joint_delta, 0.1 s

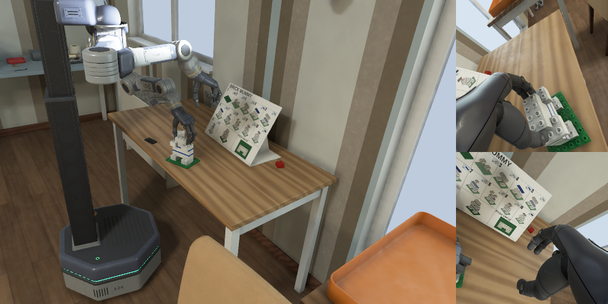R joints 97 88 -90 121 75 -56 22, 403 -341 323, 0 0 -100, 99 10 0, 53, tips 15 13 124, 24 81 125, 6 81 125, -10 40 66, -21 39 60. L joints -22 27 -48 79 13 -61 14, 350 -208 115, -2 -1 -100, -55 84 0, 64, tips 15 -7 124, 24 -86 125, 6 -86 125, -10 -43 56, -22 -42 51. Torso joints 656. Base. Camera -34 -1512 765, 38 80 -46, 92 -40 6

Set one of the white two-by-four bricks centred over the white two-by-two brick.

R501500500501499500500499t500500500i500500500m500500500r500500500l500500500 L499501501501501498500510t500504500i500496500m500494501r500501504l500501503 B500500500
